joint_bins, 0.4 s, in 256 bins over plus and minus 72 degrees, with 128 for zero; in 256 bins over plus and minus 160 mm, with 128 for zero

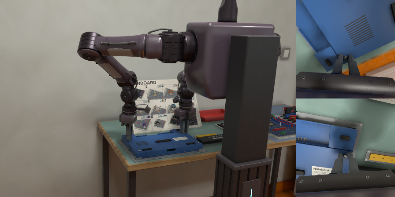R joints 73 18 -103 97 -73 -18 155, 375 -22 43, 0 0 -100, 25 -97 0, 14. L joints 91 59 -127 112 -56 -12 -165, 376 276 44, 0 0 -100, -83 56 0, 14. Torso joints 800. Base. Camera -906 702 570, 90 -36 -24, -37 -93 2

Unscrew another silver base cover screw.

128 128 128 128 128 128 129 0 128 128 128 128 128 128 128 0 128 128 128 128
